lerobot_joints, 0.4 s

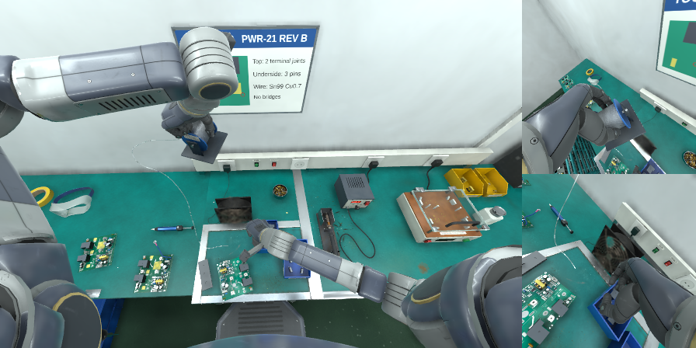R joints 61 21 -123 84 -2 -39 47, 356 21 133, -7 13 -99, 90 44 -1, 9, tips 17 30 107, 18 64 108, 7 44 74, -10 40 66, -22 39 59. L joints 26 109 -85 101 77 -112 144, 485 132 577, 23 -11 -97, -36 -93 3, 41, tips 14 -17 124, 23 -74 126, 6 -74 125, -10 -43 56, -22 -42 51. Torso joints 814. Base. Head -2 54. Camera 108 -2 915, 58 -2 -81, -4 -100 0
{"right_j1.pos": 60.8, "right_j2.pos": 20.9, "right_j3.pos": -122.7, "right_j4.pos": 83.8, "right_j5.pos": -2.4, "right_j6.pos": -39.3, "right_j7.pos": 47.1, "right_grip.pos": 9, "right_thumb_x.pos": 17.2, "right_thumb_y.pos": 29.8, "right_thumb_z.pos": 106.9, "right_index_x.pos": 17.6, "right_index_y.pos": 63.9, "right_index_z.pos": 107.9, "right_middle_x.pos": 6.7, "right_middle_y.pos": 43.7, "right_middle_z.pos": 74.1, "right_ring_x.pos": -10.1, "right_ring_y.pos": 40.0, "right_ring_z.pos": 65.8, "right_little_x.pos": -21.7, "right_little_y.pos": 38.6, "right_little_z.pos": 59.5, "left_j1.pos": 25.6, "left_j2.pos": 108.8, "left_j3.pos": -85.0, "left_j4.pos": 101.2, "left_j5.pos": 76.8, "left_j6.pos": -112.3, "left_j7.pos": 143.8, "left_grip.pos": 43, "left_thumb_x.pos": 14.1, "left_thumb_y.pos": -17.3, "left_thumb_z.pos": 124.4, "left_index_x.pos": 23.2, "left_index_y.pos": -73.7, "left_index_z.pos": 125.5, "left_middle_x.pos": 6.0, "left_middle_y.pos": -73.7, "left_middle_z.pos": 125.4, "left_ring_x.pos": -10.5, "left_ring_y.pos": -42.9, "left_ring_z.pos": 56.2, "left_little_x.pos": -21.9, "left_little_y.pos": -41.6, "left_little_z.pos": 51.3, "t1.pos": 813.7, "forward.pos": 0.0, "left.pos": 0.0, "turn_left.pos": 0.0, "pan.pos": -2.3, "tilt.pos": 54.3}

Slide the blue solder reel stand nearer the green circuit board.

{"right_j1.pos": 60.9, "right_j2.pos": 20.9, "right_j3.pos": -122.9, "right_j4.pos": 83.8, "right_j5.pos": -2.5, "right_j6.pos": -39.2, "right_j7.pos": 47.3, "right_grip.pos": 9, "right_thumb_x.pos": 17.1, "right_thumb_y.pos": 29.3, "right_thumb_z.pos": 106.7, "right_index_x.pos": 17.5, "right_index_y.pos": 64.1, "right_index_z.pos": 107.8, "right_middle_x.pos": 6.7, "right_middle_y.pos": 43.7, "right_middle_z.pos": 74.2, "right_ring_x.pos": -10.2, "right_ring_y.pos": 40.3, "right_ring_z.pos": 65.6, "right_little_x.pos": -21.4, "right_little_y.pos": 38.6, "right_little_z.pos": 59.6, "left_j1.pos": 25.6, "left_j2.pos": 109.0, "left_j3.pos": -84.6, "left_j4.pos": 101.2, "left_j5.pos": 77.1, "left_j6.pos": -112.7, "left_j7.pos": 143.7, "left_grip.pos": 28, "left_thumb_x.pos": 19.7, "left_thumb_y.pos": -59.4, "left_thumb_z.pos": 109.3, "left_index_x.pos": 20.7, "left_index_y.pos": -50.9, "left_index_z.pos": 119.3, "left_middle_x.pos": 5.3, "left_middle_y.pos": -51.7, "left_middle_z.pos": 116.9, "left_ring_x.pos": -10.7, "left_ring_y.pos": -43.1, "left_ring_z.pos": 56.0, "left_little_x.pos": -21.1, "left_little_y.pos": -40.7, "left_little_z.pos": 51.9, "t1.pos": 814.0, "forward.pos": 0.1, "left.pos": 0.0, "turn_left.pos": 0.0, "pan.pos": -2.3, "tilt.pos": 54.3}
